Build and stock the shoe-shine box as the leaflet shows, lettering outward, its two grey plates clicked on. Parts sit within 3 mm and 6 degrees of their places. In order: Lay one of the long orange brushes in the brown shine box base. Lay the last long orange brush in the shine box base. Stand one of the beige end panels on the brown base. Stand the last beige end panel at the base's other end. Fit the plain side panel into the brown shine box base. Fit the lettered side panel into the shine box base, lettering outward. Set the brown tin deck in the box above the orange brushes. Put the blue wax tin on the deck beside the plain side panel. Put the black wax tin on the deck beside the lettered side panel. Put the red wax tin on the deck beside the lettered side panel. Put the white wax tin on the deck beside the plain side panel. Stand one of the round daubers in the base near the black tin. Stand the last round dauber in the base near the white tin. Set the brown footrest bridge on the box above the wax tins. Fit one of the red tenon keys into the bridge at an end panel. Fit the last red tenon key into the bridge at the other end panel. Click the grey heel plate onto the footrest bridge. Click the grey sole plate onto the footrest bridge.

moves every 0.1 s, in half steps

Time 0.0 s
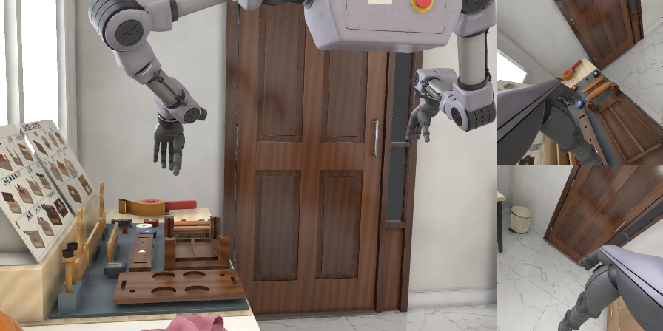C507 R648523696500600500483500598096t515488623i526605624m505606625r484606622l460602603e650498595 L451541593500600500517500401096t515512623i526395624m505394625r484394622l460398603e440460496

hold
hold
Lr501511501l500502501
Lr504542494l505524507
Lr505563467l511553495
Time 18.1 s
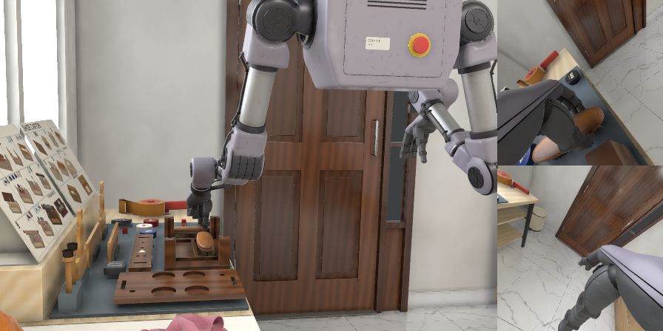C507 R626534638500600500483500598096t515488623i526605624m505606625r484606622l460602603e645534551 L466597654501600493517493402041t515484625i523429626m505427626r489460566l473462559e498531560

Lt500488498i500504499m500506498r500500499l500500499
Lt502474494i499509497m500512496r500500497l500500497
Lt503466490i499513496m500515495
Lt503468491i499515496r500500497l500500498
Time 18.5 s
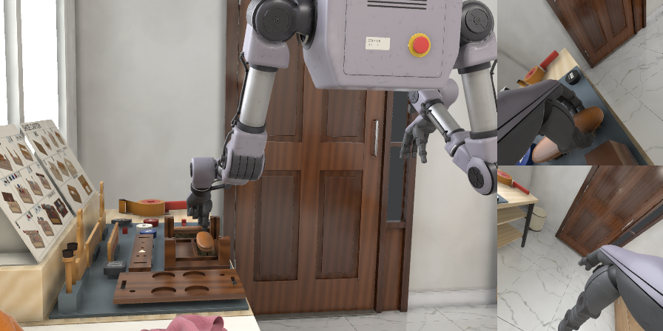C507 R626534638500600500483500598096t515488623i526605624m505606625r484606622l460602603e645534551 L466597654501600493517493402037t515481624i523430625m505428625r489460563l473462557e498531560

Li499516496m500516495r500500497l500500498
L500498500l500500498
L500488500r500500497l500500498
L499474498
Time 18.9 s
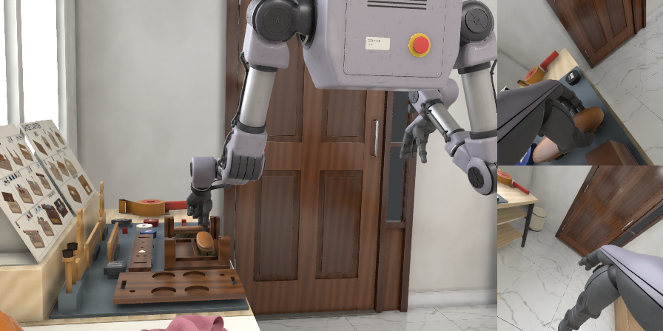C507 R626534638500600500483500598096t515488623i526605624m505606625r484606622l460602603e645534551 L466597654501600493517493402037t515481624i523430625m505428625r489460560l473462555e498531560

L497454500t503468491r500499497l500499498
L498442501497500500500
L500448500
L500462500r500499499l500499498
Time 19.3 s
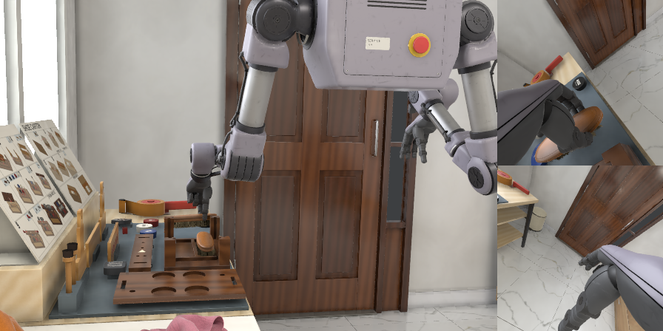C507 R626534638500600500483500598096t515488623i526605624m505606625r484606622l460602603e645534551 L465585654501600492517492402037t515481624i523430625m505428625r488459557l473461553e497532558

L500484500
hold
hold
hold
hold
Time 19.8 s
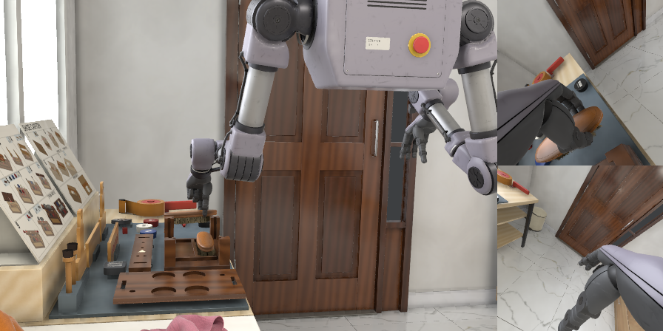C507 R626534638500600500483500598096t515488623i526605624m505606625r484606622l460602603e645534551 L465583654501600492517492402037t515481624i523430625m505428625r488458556l472461551e497532559

L500488500
L500472497500498500500
L497446492501490502500
L495428484501482502500
